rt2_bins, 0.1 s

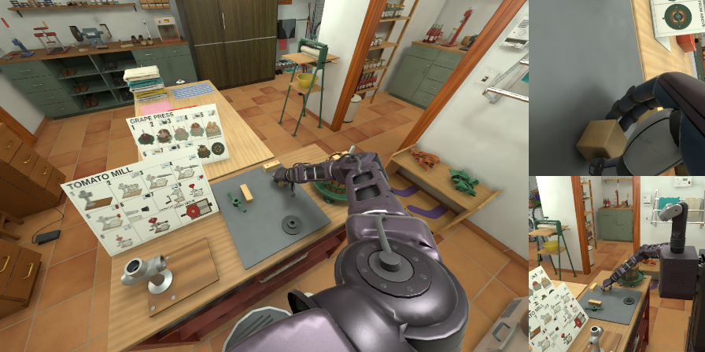R 538 -428 875, 19 -38 -91, 89 45 0, 34, tips 13 16 105, 20 62 105, 5 63 105, -8 33 56, -18 33 50. Base. Camera 117 -47 1532, 56 -37 -74, -55 -83 0

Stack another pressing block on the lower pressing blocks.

0 128 128 128 128 128 128 172 128 129 128 128 126 128 128 127 128 128 128 128 128 128 128 128 128 128
